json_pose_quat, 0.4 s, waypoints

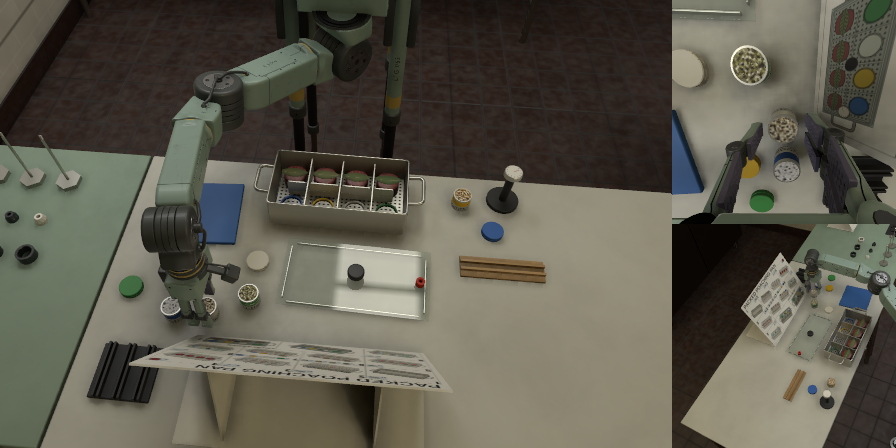R 862 -192 48, 0 0 -100, 100 0 0, 54. Base. Camera 1271 95 933, -57 -6 -82, -10 99 0
{"arm": {"position": [0.862, -0.192, 0.048], "rotation": [0.002, 0.706, 0.708, -0.001], "gripper": 0.054}, "base": [0.000, 0.000, 0.000]}

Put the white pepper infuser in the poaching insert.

{"arm": {"position": [0.862, -0.192, 0.047], "rotation": [0.001, 0.706, 0.709, -0.001], "gripper": 0.036}}
